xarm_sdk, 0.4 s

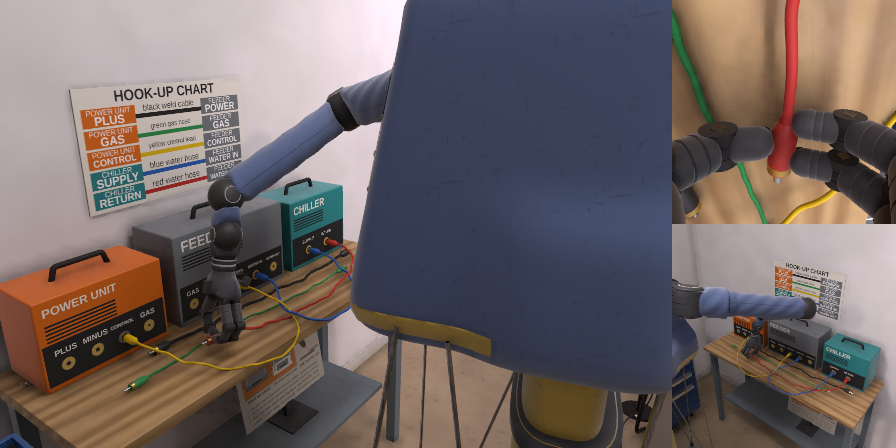R 644 -186 33, 1 25 -97, -92 39 9, 10, tips 0 -18 158, 15 14 159, -15 15 160. Base. Camera -77 784 719, 36 -88 -31, -93 -38 -1
arm.set_servo_cartesian([644.3, -185.8, 32.9, 174.8, 13.5, -114.3])
arm.set_gripper_position(59)
arm.move_thumb(0.0, -18.3, 157.6)
arm.move_index(15.2, 14.2, 159.3)
arm.move_middle(-15.2, 15.2, 160.0)
base.move(0.0, 0.0, 0.0)

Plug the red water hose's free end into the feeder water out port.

arm.set_servo_cartesian([641.7, -224.1, 79.4, 184.9, 14.3, -125.3])
arm.set_gripper_position(0)
arm.move_thumb(0.0, -4.9, 150.5)
arm.move_index(15.2, 3.7, 154.3)
arm.move_middle(-15.2, 2.7, 153.8)
base.move(0.0, 0.1, 0.0)
